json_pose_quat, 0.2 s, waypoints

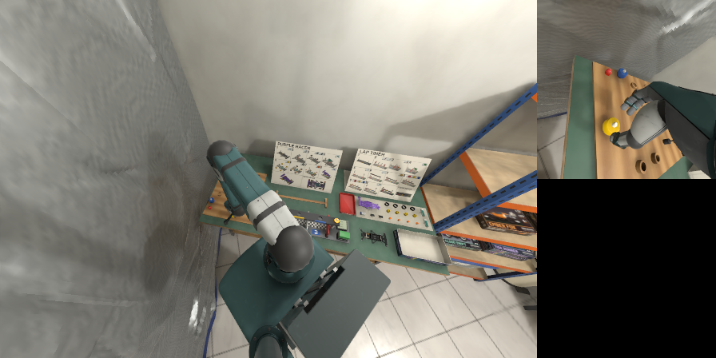R 502 -18 70, 0 -2 -100, 100 -5 0, 46, tips 15 16 124, 24 77 125, 6 77 125. Base. Camera -4 125 1053, 45 -38 -81, -65 -76 0
{"arm": {"position": [0.502, -0.018, 0.070], "rotation": [0.007, 0.723, 0.691, -0.007], "gripper": 0.046, "thumb": [0.015, 0.016, 0.124], "index": [0.024, 0.077, 0.125], "middle": [0.006, 0.077, 0.125]}, "base": [0.000, 0.000, 0.000]}

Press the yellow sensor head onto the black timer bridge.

{"arm": {"position": [0.502, -0.018, 0.063], "rotation": [0.007, 0.723, 0.691, -0.006], "gripper": 0.047, "index": [0.024, 0.078, 0.125]}, "base": [0.000, 0.000, -0.001]}
